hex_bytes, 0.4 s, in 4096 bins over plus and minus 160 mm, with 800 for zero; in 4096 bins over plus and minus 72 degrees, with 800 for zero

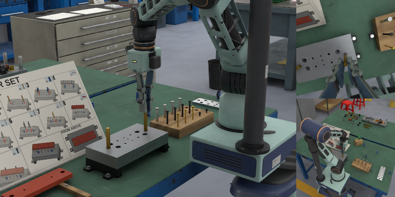R -15 511 1468, 0 100 0, 63 0 77, 11. Base. Camera 1484, 0 32 95, 100 1 0

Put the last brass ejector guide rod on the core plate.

8048078A8800800800FFF800800800
